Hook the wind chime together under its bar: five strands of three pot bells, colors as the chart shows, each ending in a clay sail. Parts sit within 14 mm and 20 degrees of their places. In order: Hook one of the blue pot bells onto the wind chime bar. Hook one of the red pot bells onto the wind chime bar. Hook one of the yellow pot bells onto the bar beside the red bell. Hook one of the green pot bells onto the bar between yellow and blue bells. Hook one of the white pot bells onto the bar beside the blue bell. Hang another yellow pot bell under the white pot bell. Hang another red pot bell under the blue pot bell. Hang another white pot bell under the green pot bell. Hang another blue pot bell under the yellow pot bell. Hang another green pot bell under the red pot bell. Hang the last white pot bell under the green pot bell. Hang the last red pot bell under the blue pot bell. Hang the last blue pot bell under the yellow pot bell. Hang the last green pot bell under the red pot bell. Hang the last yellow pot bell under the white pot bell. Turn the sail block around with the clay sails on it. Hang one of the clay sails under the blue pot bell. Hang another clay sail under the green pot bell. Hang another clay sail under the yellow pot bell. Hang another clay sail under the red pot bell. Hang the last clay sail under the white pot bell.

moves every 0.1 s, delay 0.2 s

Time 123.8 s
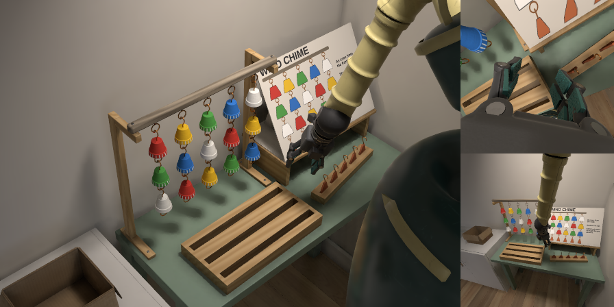C541 R557807598477594526595527488065e608641569

R525503515490515495500
R526503516490515495500
R527503517491515494500
R531504519491515493500
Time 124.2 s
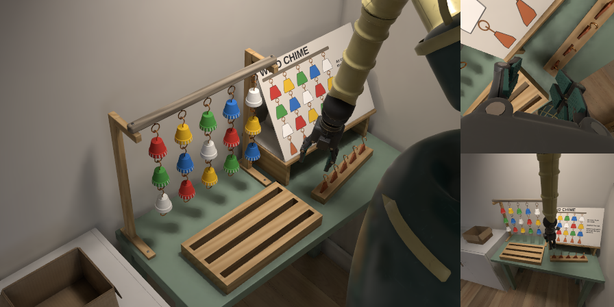C541 R568809604487598515591518463065e591638562

R534505521491515493500
R539506524493513494500
R543507526495511495500e487527505
R539507524497507496500e500522510
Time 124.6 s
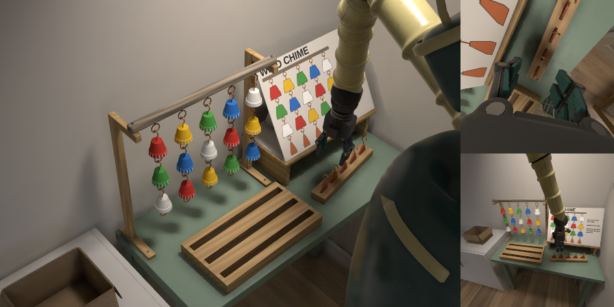C541 R583811613497600503581504442065e574647558

R530506519e509515512
R518503511
R508501504500500500500
R502499501
